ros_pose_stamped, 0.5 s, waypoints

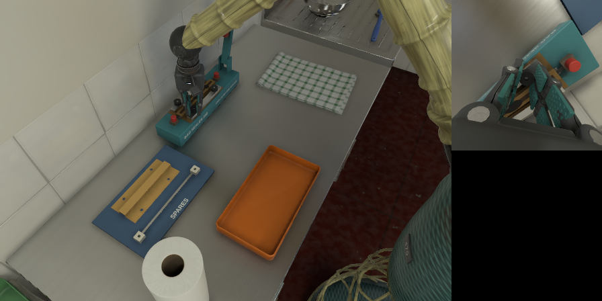R 798 -358 92, -1 -1 -100, 98 21 -1, 22. Base. Camera 520 365 832, 15 -60 -78, -97 -23 -1
pose: {position: {x: 0.7982, y: -0.3581, z: 0.0921}, orientation: {x: -0.629, y: -0.778, z: 0.004, w: 0.001}}
gripper: {position: 0.0215}
base: {forward: 0.0000, left: 0.0000, turn_left: 0.000}

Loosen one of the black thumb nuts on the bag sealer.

pose: {position: {x: 0.7984, y: -0.3585, z: 0.0928}, orientation: {x: -0.082, y: -0.997, z: 0.001, w: 0.005}}
gripper: {position: 0.0143}
